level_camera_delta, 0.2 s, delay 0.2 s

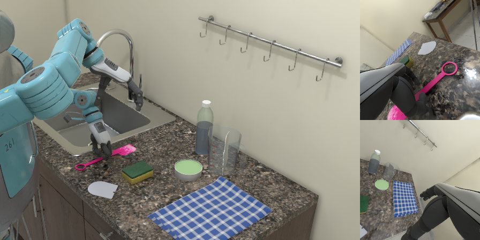R -152 575 1168, 0 100 0, 100 0 -7, 96, tips 15 -12 123, 21 106 124, 4 106 125. L -255 942 1455, 0 100 1, -68 -1 74, 13, tips 17 -27 106, 17 -67 107, 6 -43 75. Camera 950, 2 47 88, 100 -4 0

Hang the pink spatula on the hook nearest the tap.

L499508501500500500501t500500500i499500500m500499500
